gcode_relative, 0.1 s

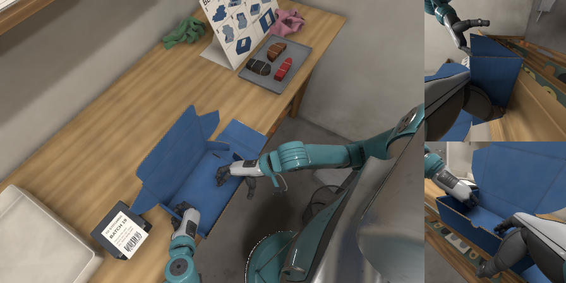R 369 -39 883, 4 40 -91, 98 17 12, 89, tips 15 -5 124, 21 97 127, 4 102 125. L 468 125 877, 73 0 -69, -7 100 -7, 6, tips 15 -31 125, 21 -51 126, 4 -53 125. Base. Camera 229 172 1628, 35 -36 -87, -81 -58 -8

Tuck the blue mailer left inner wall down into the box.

T1 G91 G1 X0.0 Y0.0 Z0.0 A0.0 B0.0 C0.0 S81.3
T1 M100 (thumb) 0.1 2.1 -0.3
T1 M100 (middle) 0.0 -2.5 0.1
T2 G91 G1 X0.1 Y0.2 Z1.3 A0.0 B0.0 C0.0 S7.9
T2 M100 (thumb) 0.3 1.1 0.4
T2 M100 (index) 0.3 -1.2 0.2
T2 M100 (middle) -0.1 -1.2 0.2
